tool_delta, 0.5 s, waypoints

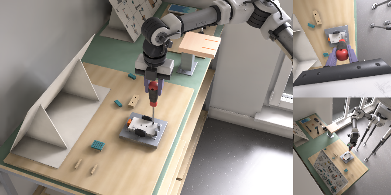R 19 770 830, -1 100 -1, 96 1 -29, 31. Base. Camera 1841, 0 70 72, 100 0 0

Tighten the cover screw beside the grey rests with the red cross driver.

R503504495500501401491 B500500501
